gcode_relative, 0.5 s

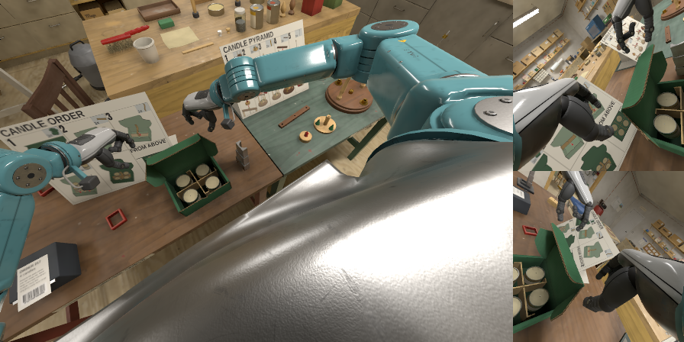R 483 -103 240, 17 13 -98, 76 62 22, 28, tips 15 17 125, 15 77 126, 7 44 74. L 503 113 235, 16 -13 -98, -75 63 -21, 28, tips 15 -17 124, 15 -77 126, 6 -44 75. Base. Camera 79 -36 650, 38 -26 -89, -56 -83 0

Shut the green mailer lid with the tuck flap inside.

T1 G91 G1 X16.2 Y-1.4 Z-14.3 A-0.2 B0.5 C0.3 S28.2
